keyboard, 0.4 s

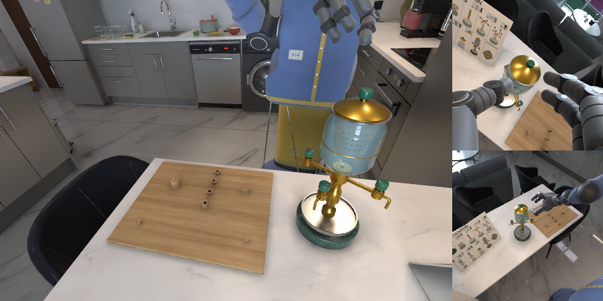R 247 89 499, 0 66 -75, -89 -34 -30, 44, tips 0 -34 177, 15 32 178, -15 32 179. Base. Camera 1343, -4 59 81, 100 7 0

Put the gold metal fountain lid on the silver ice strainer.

> r1 w13 x1
